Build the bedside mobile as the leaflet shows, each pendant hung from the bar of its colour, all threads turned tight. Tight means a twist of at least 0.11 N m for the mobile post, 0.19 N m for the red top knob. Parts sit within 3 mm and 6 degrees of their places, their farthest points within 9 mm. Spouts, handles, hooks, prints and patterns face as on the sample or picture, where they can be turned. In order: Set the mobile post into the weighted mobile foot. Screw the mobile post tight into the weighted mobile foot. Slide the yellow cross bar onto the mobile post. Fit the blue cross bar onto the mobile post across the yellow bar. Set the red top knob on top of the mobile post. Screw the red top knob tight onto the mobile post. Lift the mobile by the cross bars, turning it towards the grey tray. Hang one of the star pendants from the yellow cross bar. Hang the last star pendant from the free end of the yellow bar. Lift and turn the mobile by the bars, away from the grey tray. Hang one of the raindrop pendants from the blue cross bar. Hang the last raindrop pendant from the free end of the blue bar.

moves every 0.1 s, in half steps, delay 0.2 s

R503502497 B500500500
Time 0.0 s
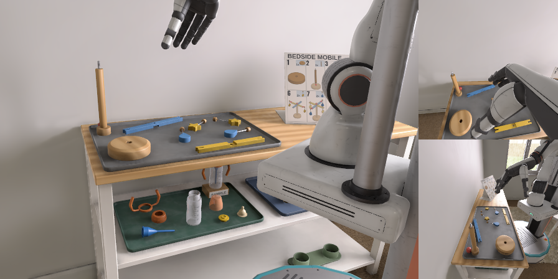C522 R475528497455589498501503600136t521484675i530649677m506649678r482650673l460647646e615460439

hold
Ri501500500m501500500r500485502l500497502
Ri503500500m502500500r500441491l502468509
R501500493i503500500m503500500r502417458l508424494
Rr504432425l510415454
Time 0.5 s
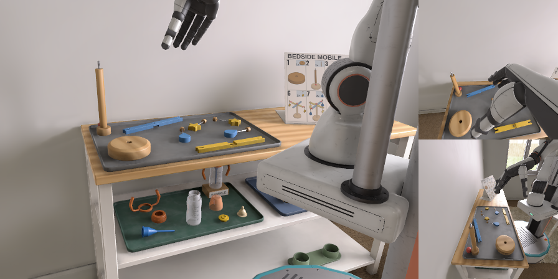C522 R475529498455589497501504600136t521484675i531648677m506649678r482638674l460644648e615460439

R501500493r503470440l506451435
Ri501500500r501495472l501488453
Rl501500483
Rr500501494l501500493
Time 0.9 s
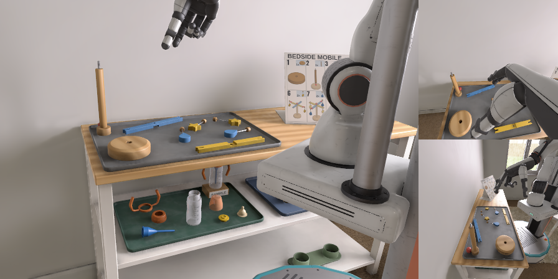C522 R475529498455589497501503600136t521484675i533648677m509649678r486556601l469554597e615460439

Rr500500497l501500497
Rr500500497l501500498e432490506
R501498493r500500498l500501498e432500506
Re435508506
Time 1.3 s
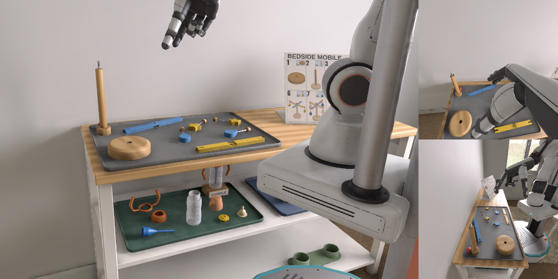C522 R475529498455589497501503600136t521484675i534648677m509649678r486557596l470555586e615460439

Re435512506
Re435516506
Re435522506
Re435524506
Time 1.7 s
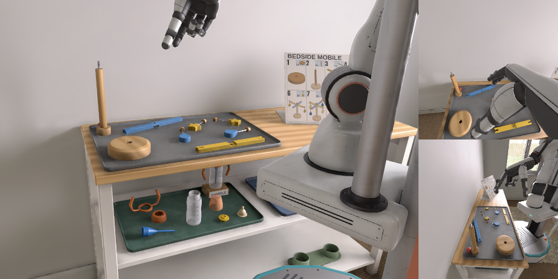C522 R475529498455589497501504600136t521484675i534648677m509649678r486557594l470556584e616465439

Re435524506
Re434522507
Re434522507
Re434518507
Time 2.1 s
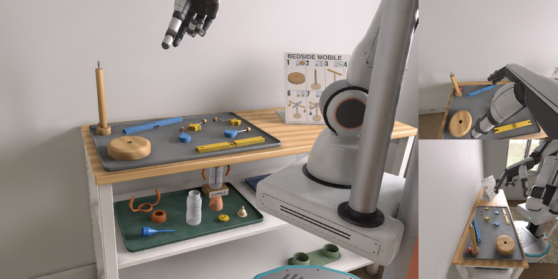C522 R475528498455589497501504600136t521484675i534648677m509649678r486557594l470556584e616476439

Re434512507
R501502493e435506506
Re435502506
hold
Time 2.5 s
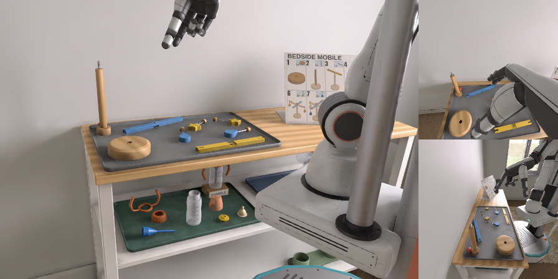C522 R475528498455589497501504600136t521484675i534648677m509649678r486557594l470556584e615481439

hold
hold
hold
hold
R491502495501498498500t500502500i500495501m500498500
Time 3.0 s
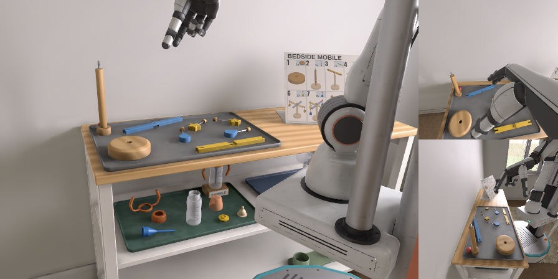C522 R475528498455589497501503600136t521484675i534648677m509649678r486557594l470556584e615483439

R480504502503494497500t500507501i500490501m500493500
R463508510505486491500t500512501i500486500m500488500
R446510520507478488500t500515501i500489500m500488500
R433514527507474485500t500513500i500489500m500488500
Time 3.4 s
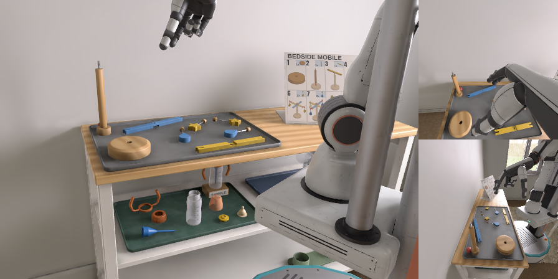C522 R472529499457590497497502600131t522489676i534639678m509644678r486557594l470556584e613483439

R421516533507472485500t500512500i500487500m500488500
R416516534510470485500t500513500i500488500m500488500
R418516536512468486500t500513500i500488500m500488500
R419516534509468486500t500511500i500488500m500488500
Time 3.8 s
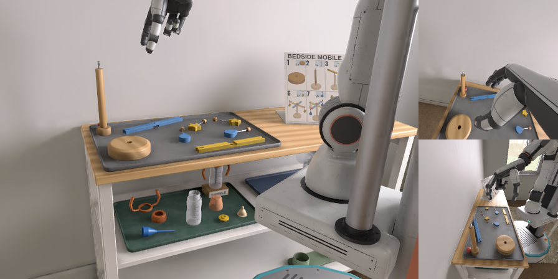C522 R457532506469595494477499597097t522507677i534623678m509628678r486557594l470556584e597480442

R419518534509470486500t500510500i500488500m500488500
R416518534510470485500t500509500i500488500m500488500
R421516533510470488500t500509500i500488500m500488500
R419516531510470488500t500509500i500490500m500488500
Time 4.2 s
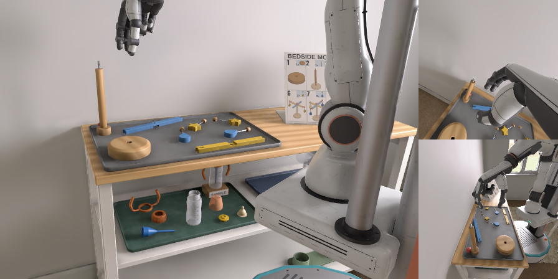C522 R437536516485599494452498588063t522523677i534605678m509610678r486557594l470556584e571482451

R425516531509472486500t500509500m500489500
R438516524506476490500t500509500i500497500m500495500
R451514519506480492500t500503500m500497500
R472514508504486495500t500503500
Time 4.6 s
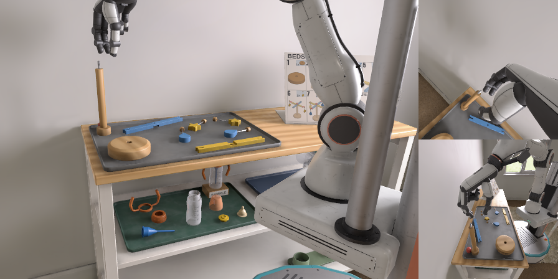C522 R423538523496600497436500577042t522533677i534596678m509597678r486557594l470556584e555488458

R487516500503492497500t500503499i500498499m500497499r500500499
R497510497t500502500i500500499m500499500r500501500
Ri500501500
Ri500501501
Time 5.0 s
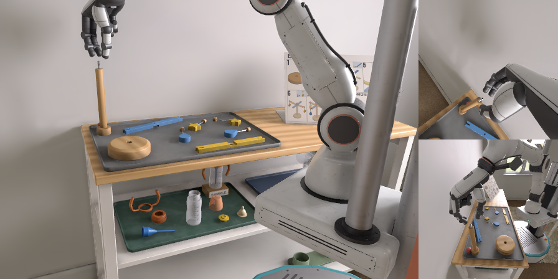C522 R417541526501600499429502570035t522538676i534594678m509594677r486557594l470556584e544495463

hold
hold
hold
R508516491
R506518490
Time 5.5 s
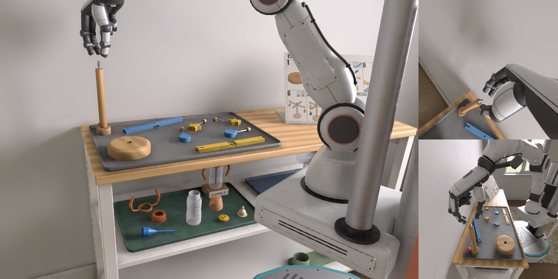C522 R416539526499600500429500570036t522538677i534595678m509595678r486557594l470556584e544495462

hold
hold
hold
R508520494
R507526495
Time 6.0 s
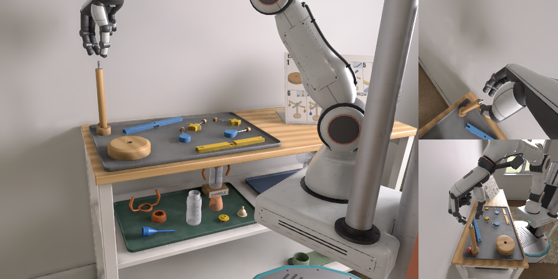C522 R416540525499600500429500570036t522538677i534595678m509595678r486557594l470556584e544495462

R505536497
R505544497
R503546497500500500500
R501542498
